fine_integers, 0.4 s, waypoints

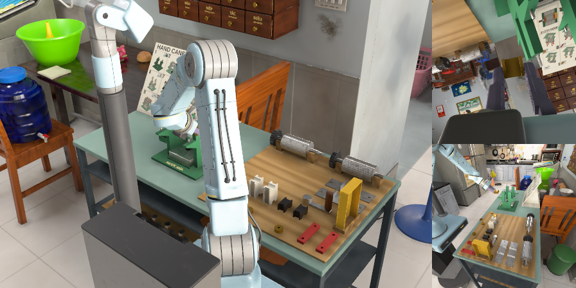R 387 399 208, 72 14 -67, -5 99 15, 25. Base. Camera -563 -518 955, 64 57 -52, 65 -76 -3
38715,39908,20842,134,23198,2029,2454,0,0,0

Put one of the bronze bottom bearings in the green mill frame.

45861,43945,24278,1268,23052,2624,0,2,12,0
